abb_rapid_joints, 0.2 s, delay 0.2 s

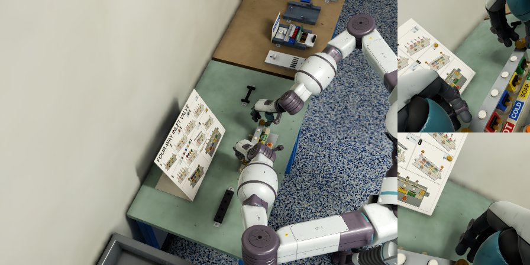R joints 115 56 -112 125 42 -77 98, 655 -227 107, 4 -2 -100, 95 -32 5, 32, tips 21 32 153, 34 85 154, 9 85 154. L joints 115 41 -110 118 49 -50 64, 653 7 108, 4 -2 -100, -85 53 -4, 32, tips 21 -31 153, 34 -85 154, 9 -84 154. Torso joints 503. Base. Camera 334 975 1772, 28 -50 -82, -91 -40 -7
T_ROB_R: MoveAbsJ [115.4,55.7,-111.5,124.6,42.0,-77.1,98.2], vmax, fine, tool0;
T_ROB_R: g_MoveTo 32.3;
T_ROB_R: Set_thumb [21.3,32.0,153.1];
T_ROB_R: Set_index [33.9,84.7,154.4];
T_ROB_R: Set_middle [9.0,84.6,154.2];
T_ROB_L: MoveAbsJ [114.6,40.7,-109.8,118.5,48.9,-50.0,63.7], vmax, fine, tool0;
T_ROB_L: g_MoveTo 32.5;
T_ROB_L: Set_thumb [21.5,-31.4,153.4];
T_ROB_L: Set_index [33.9,-84.6,154.2];
T_ROB_L: Set_middle [8.8,-84.0,154.2];
Set_torso [503.2];
Set_base [0.0,0.0,0.0];

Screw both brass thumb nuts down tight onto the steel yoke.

T_ROB_R: MoveAbsJ [115.7,58.3,-111.9,125.0,41.3,-70.7,90.5], vmax, fine, tool0;
T_ROB_R: g_MoveTo 30.2;
T_ROB_R: Set_thumb [21.3,34.5,153.1];
T_ROB_R: Set_index [33.4,83.6,154.4];
T_ROB_R: Set_middle [9.0,83.6,154.2];
T_ROB_L: MoveAbsJ [113.5,39.9,-108.4,119.4,46.0,-55.6,70.8], vmax, fine, tool0;
T_ROB_L: g_MoveTo 31.2;
T_ROB_L: Set_thumb [21.5,-33.9,152.9];
T_ROB_L: Set_index [33.9,-84.4,154.1];
T_ROB_L: Set_middle [8.8,-83.5,154.2];
Set_base [0.0,-0.1,0.0];
